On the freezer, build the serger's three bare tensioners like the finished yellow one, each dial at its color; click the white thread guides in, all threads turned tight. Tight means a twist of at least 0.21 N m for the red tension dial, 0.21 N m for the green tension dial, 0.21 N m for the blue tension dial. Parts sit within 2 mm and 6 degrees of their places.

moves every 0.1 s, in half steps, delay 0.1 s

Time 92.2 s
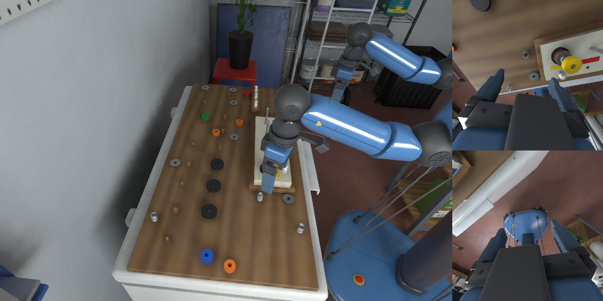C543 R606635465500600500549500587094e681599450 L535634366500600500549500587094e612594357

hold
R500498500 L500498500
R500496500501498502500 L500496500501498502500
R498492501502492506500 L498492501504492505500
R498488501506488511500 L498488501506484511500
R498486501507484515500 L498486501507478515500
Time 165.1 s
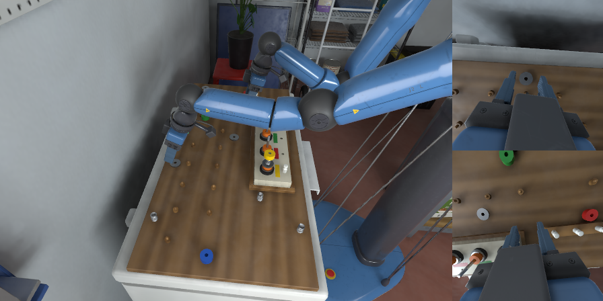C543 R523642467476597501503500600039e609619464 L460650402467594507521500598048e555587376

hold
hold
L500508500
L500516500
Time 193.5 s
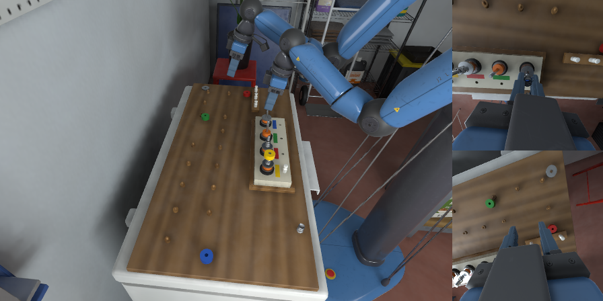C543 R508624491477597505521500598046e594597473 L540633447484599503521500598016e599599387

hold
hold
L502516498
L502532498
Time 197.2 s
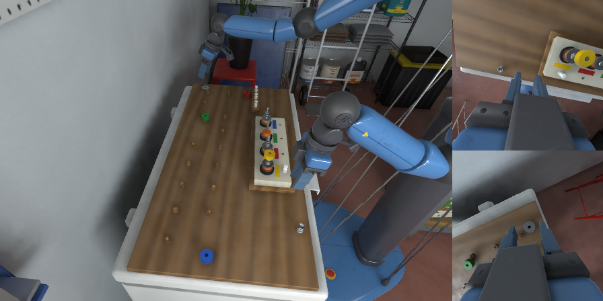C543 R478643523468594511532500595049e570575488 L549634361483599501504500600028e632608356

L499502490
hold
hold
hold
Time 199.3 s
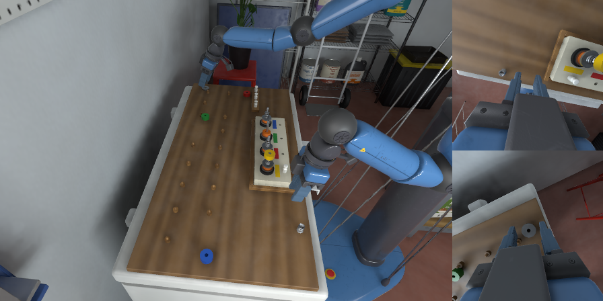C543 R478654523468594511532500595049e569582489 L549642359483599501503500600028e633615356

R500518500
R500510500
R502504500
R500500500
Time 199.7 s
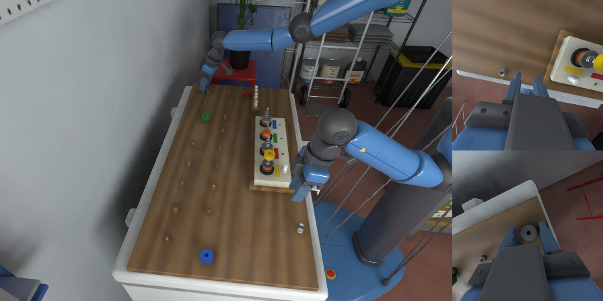C543 R478659523468594511532500595049e568579489 L549642359483599501503500600028e633615356

hold
R500500500
R500500500500500500480
hold
hold
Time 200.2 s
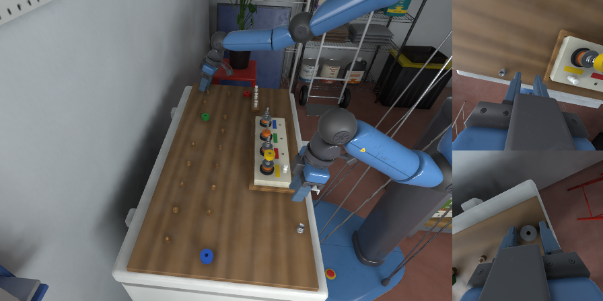C543 R478659523468594511532500595049e568579489 L549642359483599501503500600028e633615356

hold
hold
hold
R500498500500500500496
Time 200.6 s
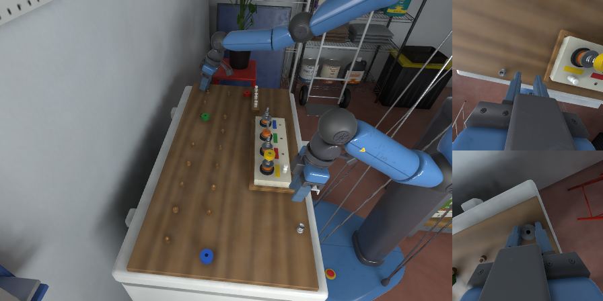C543 R478659523468594511532500595032e568579489 L549642359483599501503500600028e633615356

hold
hold
R502500500
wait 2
R500494500e498494502 L500494500
R500482500e498480502 L500482500e500482500
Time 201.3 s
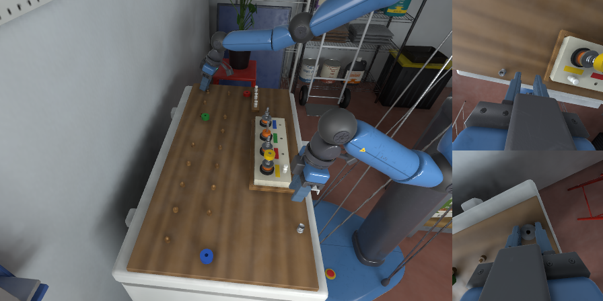C543 R478659523468594511532500595032e568579489 L549642359483599501503500600028e632615356

R500468500e500468500 L500468500e500468500
R502462500e500462500 L502464498e500464500
R502470498e500470500 L502472498e502470500
hold
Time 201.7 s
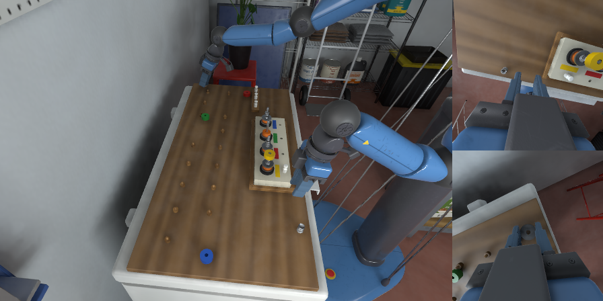C543 R478652523468594511532500595032e568572489 L549635359483599501503500600028e633608356

R500498500
hold
hold
hold
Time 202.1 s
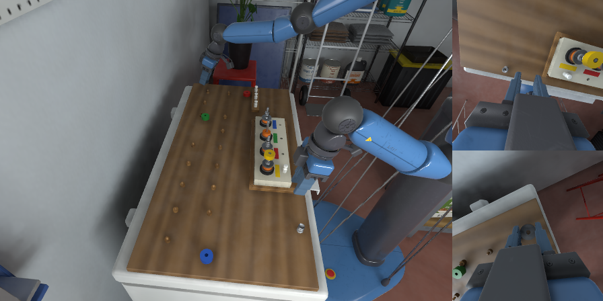C543 R478652523468594511532500595032e568572489 L549635359483599501503500600028e633608356

R505496494 L503508494
R509492485 L505520484500498502500
R521490464 L509534465500496504500
R535486443 L513540447499494506503
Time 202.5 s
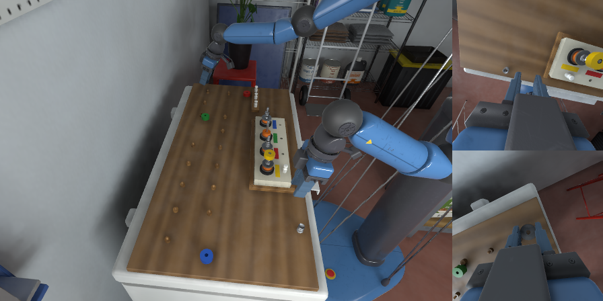C543 R479651521468594511532500595032e572578486 L549638356482598501502500600028e636608356

R547482424 L516542439499494508500
R554480415 L516540441499494508500
R556478411 L512532457499496506500
R555478411 L506520478
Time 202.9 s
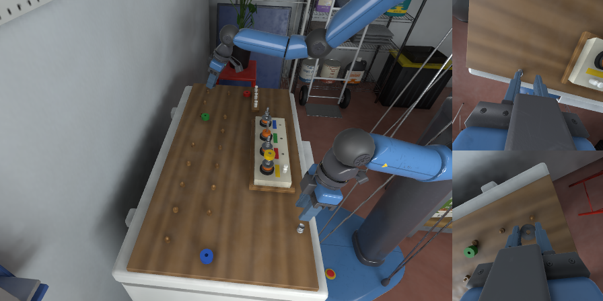C543 R488647506468594511532500595032e584590478 L552646345478597500498500600031e642607359

R553478410 L501510492
R554476411 L500502498
R554474411
R554474411
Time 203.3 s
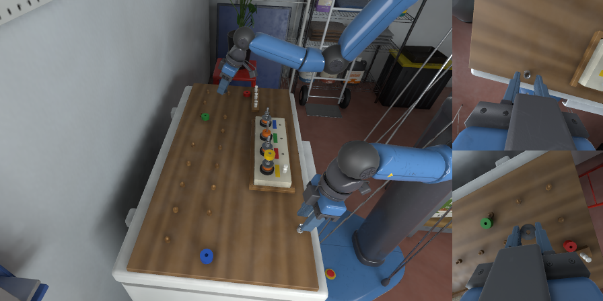C543 R500642487468594511532500595032e597599469 L553649342476597500498500600031e643606360

R554476411
R554476411
R554476411
R554478411
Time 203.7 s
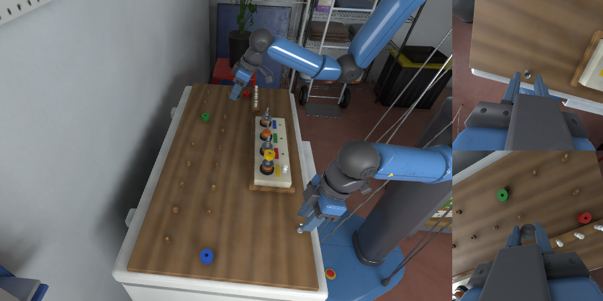C543 R514636465468594511532500595032e610604462 L553649342476597500498500600031e643606360

R554480411
R554484411
R554486411
R552488412
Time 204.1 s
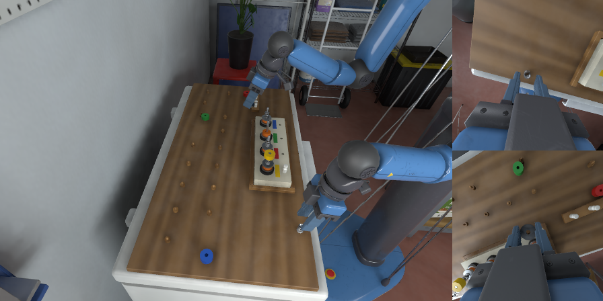C543 R524632448468594511532500595032e615606459 L553649342476597499498500600031e643606360

R549494422
R540498433
R526500456
R512502479
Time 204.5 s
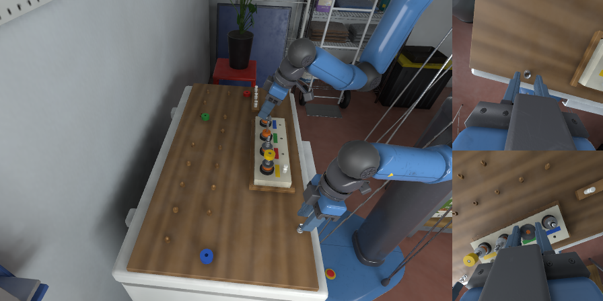C543 R535630431468594511532500595032e620607456 L553649342476597499498500600031e643606360

R505502492
hold
hold
hold
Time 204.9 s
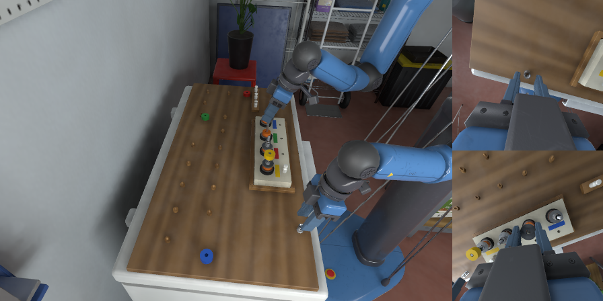C543 R536631428468594511532500595032e620607455 L553649342476597499498500600031e643606360

hold
R502502498
R504506498
R502506500
R500506500
R500508500
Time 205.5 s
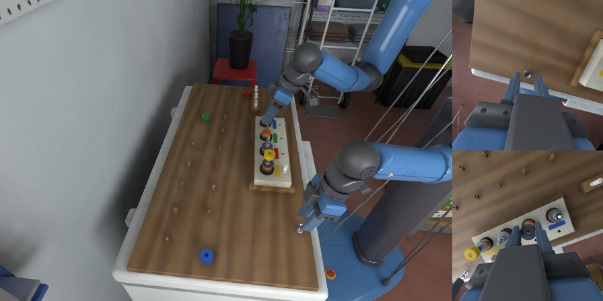C543 R537632428468594511532500595032e621607456 L553649342476597500498500600031e643606360

R500510500
R500510500
R500506500
R500502500
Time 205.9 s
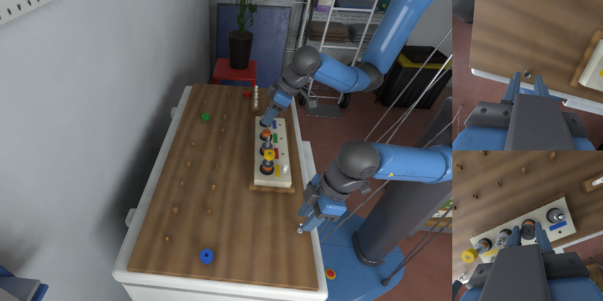C543 R537634428468594511532500595032e622607456 L553649342476597500498500600031e643606360

hold
hold
R500518500 L500508500
R500536500 L500518500
R502542500 L500528500
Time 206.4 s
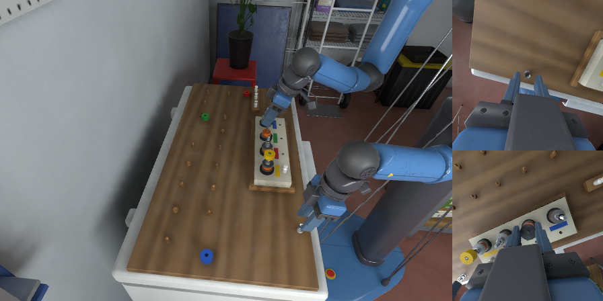C543 R537636428468594511532500595032e622607456 L553650342476597500498500600031e643606360

R502538500498500500500 L500532500
R500524500 L500528500
R498512500 L500524500
L502516500
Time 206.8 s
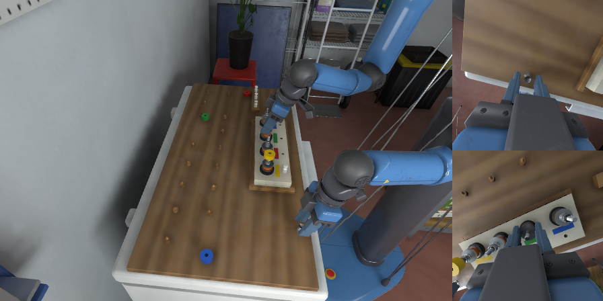C543 R537644428469594510532501595032e624607458 L553656342476597500498500600031e644606361

L500508500
hold
hold
R500500500500500500514 L500500500500498500481
